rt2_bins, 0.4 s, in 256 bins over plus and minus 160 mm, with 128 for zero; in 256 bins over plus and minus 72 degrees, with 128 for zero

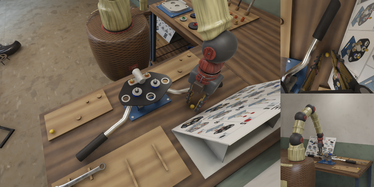R 600 109 888, 0 0 -100, 93 36 0, 32. Camera 807 -197 1422, -54 20 -82, 43 90 -7

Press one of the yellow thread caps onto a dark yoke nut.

0 128 128 121 128 128 128 193
